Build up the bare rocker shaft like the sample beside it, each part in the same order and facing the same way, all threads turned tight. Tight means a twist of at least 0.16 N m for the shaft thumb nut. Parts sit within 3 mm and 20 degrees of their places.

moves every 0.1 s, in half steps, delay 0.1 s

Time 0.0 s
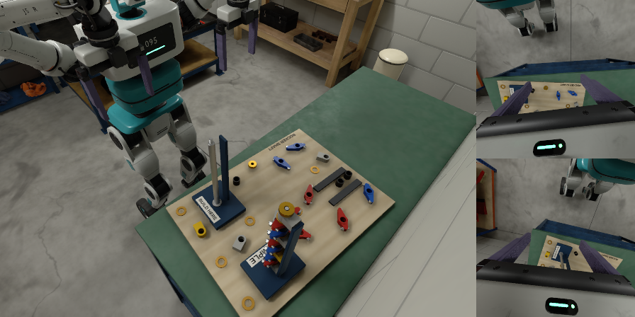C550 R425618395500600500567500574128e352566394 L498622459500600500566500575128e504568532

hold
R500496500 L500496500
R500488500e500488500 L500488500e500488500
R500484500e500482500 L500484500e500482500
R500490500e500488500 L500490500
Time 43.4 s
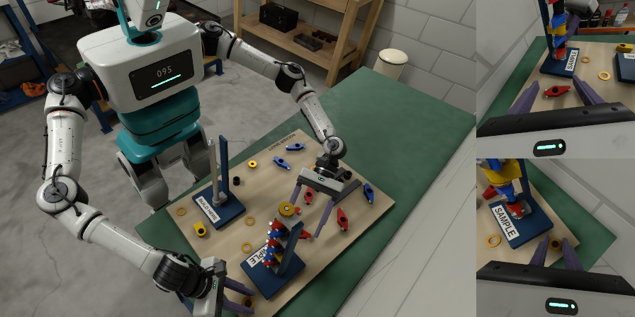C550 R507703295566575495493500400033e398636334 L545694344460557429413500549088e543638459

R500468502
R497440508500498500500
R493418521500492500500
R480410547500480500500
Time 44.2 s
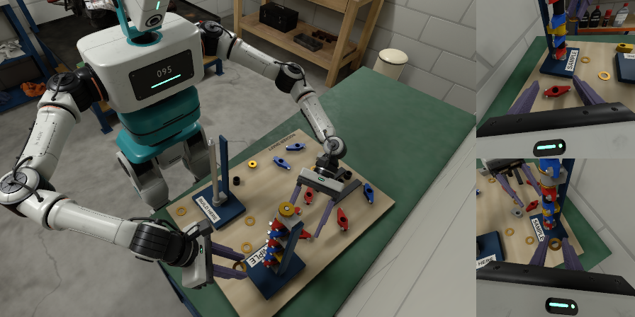C550 R500674312566574510516499401033e386624330 L545694344460557429413500549088e543638459

R463408592502462502500
R463408592502462502500
R460408590502462500500
R460408590502462500500
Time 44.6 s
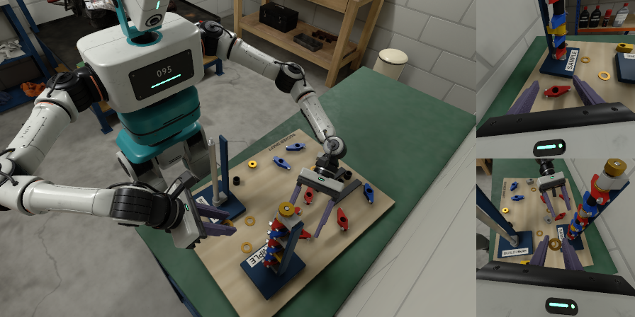C550 R492654332560575528542500409033e379616330 L545694344460557429413500549088e543638459

R460408590502462500500
R460408590500462500500
R460408588500462502500e510464503
R463416580502464502500e517462504
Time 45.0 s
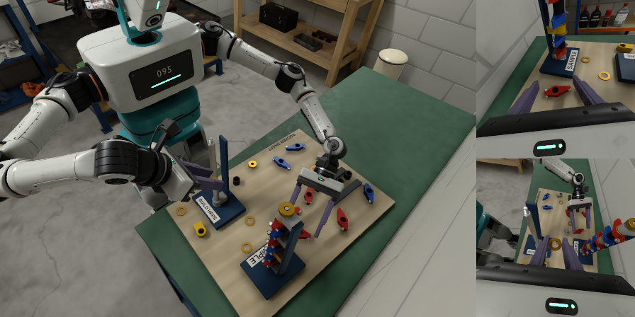C550 R483634351551575543565499424033e378610330 L545694344460557429413500549088e543638459

R470428571502470500500
R479450549502478500500
R486468530502486500500
R494484515
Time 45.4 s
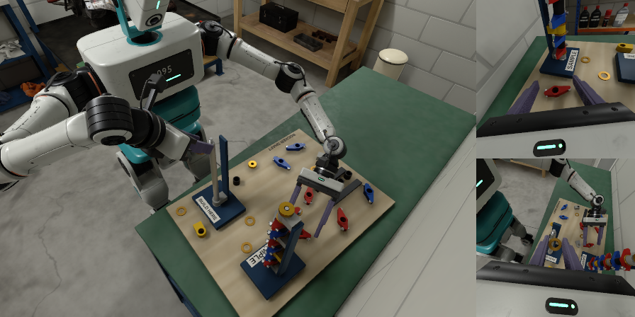C550 R477621364541575552579500438033e381603331 L545694344460557429413500549088e542638459

R499496504500498500500
R500500500
hold
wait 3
R510502515
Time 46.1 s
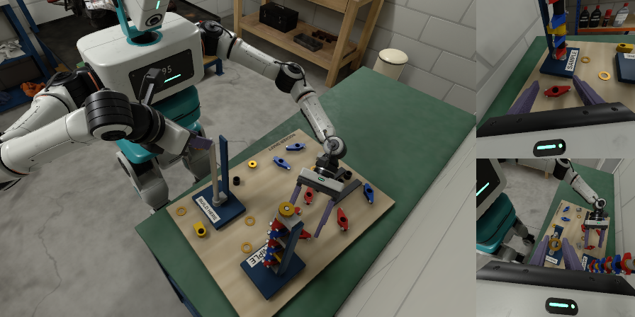C550 R476620365540575553580500440033e382603331 L545694344460557429413500549088e542638459

R522504527
R527504535
R527504533
R517514520
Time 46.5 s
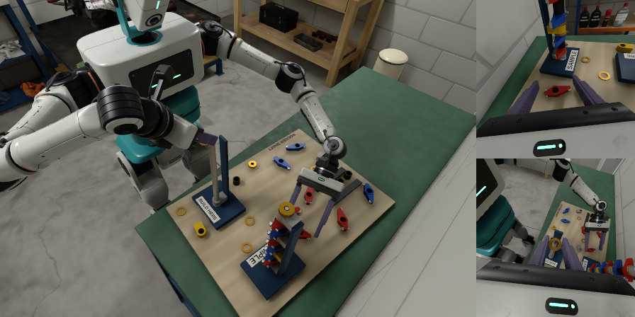C550 R480620370540575553580500440033e385602331 L545694344460557429413500549088e543638459

R505522505
R500524500
R500520498
R500518500
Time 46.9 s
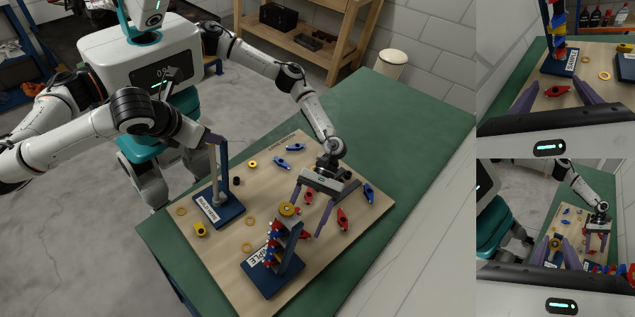C550 R482624372540575553580500440033e386604331 L545694344460557429413500549088e542638459

R500518500
R498530500
R500548500
R500572500e483530496
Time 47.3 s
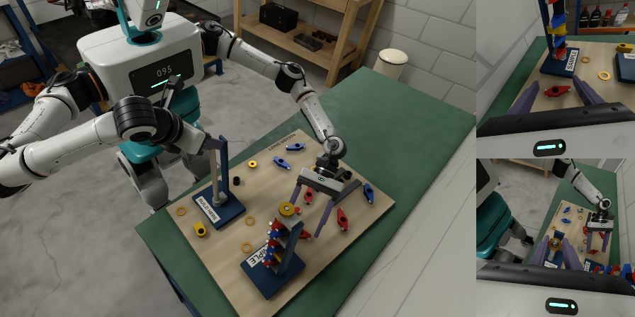C550 R482629372540575553580500440033e385606331 L545694344460557429413500549088e542638459

R500590498e481536497
R500598500e486538498
R500600500
R500600500
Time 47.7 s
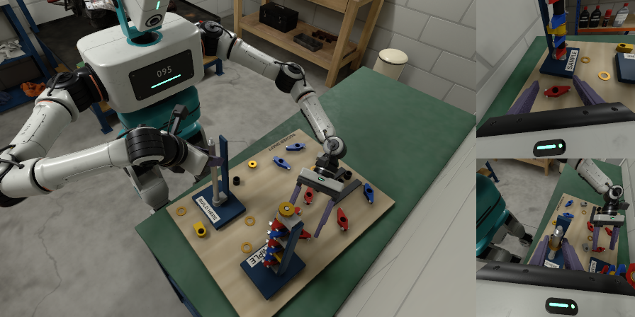C550 R482648372540575553580500440033e382614330 L545694344460557429413500549088e543638459

R500598500
R500600498
R500600498 L500504500
R500598500 L500516502
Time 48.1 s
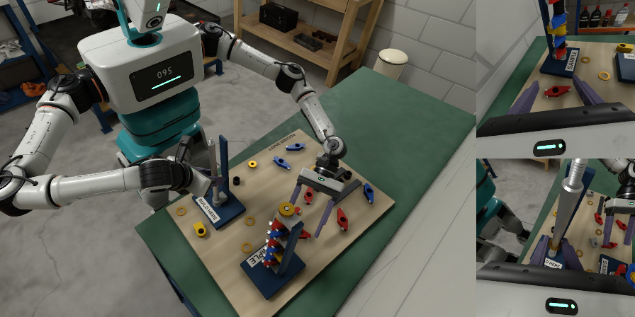C550 R482670373540574553580500440033e380624330 L545694344460557429413500549088e543639460

R498594500e499534506 L498528502
R500572500 L498534502
R500546500 L500530500
R500526500 L500520500
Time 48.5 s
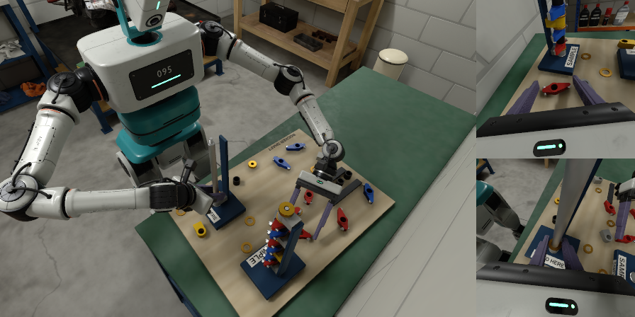C550 R482689373540574554580500440033e380632331 L545699344460557429413500549088e541641459

R500510500 L500508500
L500504500
hold
hold
